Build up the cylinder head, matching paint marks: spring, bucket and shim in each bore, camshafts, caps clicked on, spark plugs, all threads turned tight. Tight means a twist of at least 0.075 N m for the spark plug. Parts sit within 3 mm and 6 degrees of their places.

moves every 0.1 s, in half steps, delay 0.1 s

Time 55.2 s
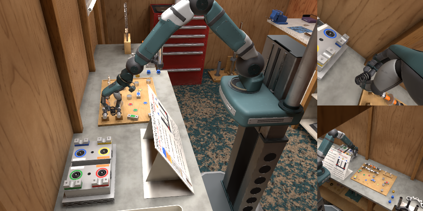C536 R448664466501600500400501494018t515529624i524563625m507562625e537547475

R482536363500476502500
R488544371500478500500
R491548385500480500500
R493542411500486502500
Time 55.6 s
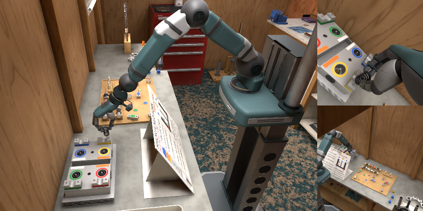C536 R445672439501600501403501477018t515529624i524563625m507562625e531556463

R496532440498490502500
R500516468
hold
hold
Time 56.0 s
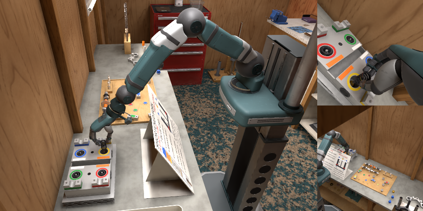C536 R444677431500600500404500473018t515529624i524563625m507562625e529560459

hold
R498506500
R498512500
R498516500
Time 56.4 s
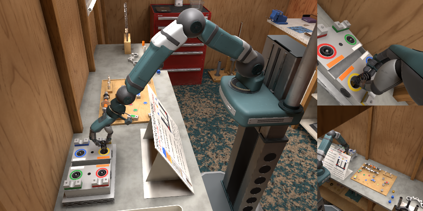C536 R444678431500600500404500473018t515529624i524563625m507562625e529561459

R500518500
R500522500
R500522500
R500524500
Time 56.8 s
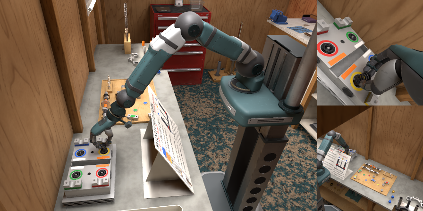C536 R444682431500600500404500473018t515529624i524563625m507562625e527564458

R500524500
R500524500
R500522502t500509498i499496499m499495499
R500514502t500503500i500499500m500498500
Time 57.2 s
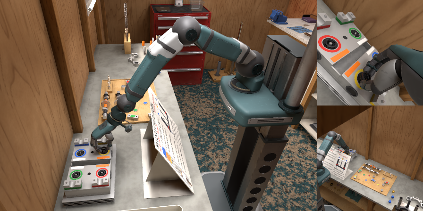C536 R444688431500600500404500473018t515529624i524563625m507563625e525567458

Rt500499500i500501500m500501500
Rt500497500i500503500m501503500
Rt500495500i500505500m500505500
Rt500493500i500508500m500508500
